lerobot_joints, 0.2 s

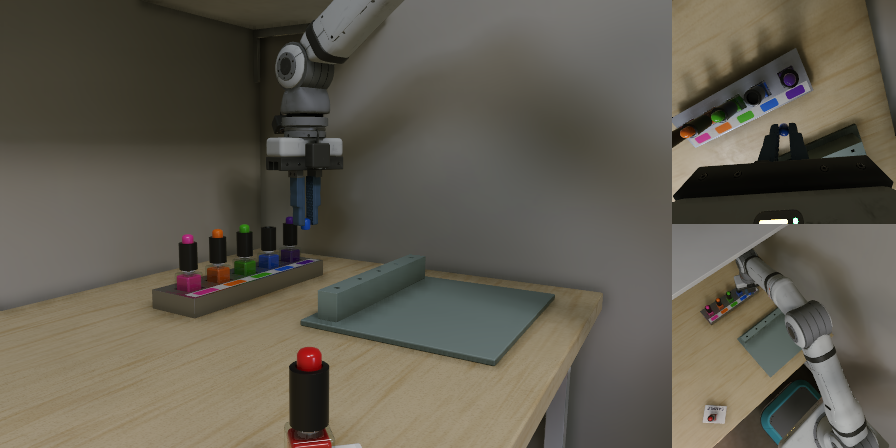R joints 13 56 67 0 58 11, 725 -153 107, -1 0 -100, -41 -91 0, 13. Torso joints 520. Camera 239 583 225, 50 -85 -14, -86 -51 1
{"j1.pos": 13.0, "j2.pos": 56.3, "j3.pos": 66.7, "j4.pos": 0.2, "j5.pos": 57.7, "j6.pos": 11.0, "grip.pos": 12, "t1.pos": 519.9}

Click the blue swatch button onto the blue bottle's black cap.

{"j1.pos": 11.3, "j2.pos": 62.5, "j3.pos": 52.4, "j4.pos": 0.3, "j5.pos": 65.4, "j6.pos": 12.7, "grip.pos": 0, "t1.pos": 519.9}
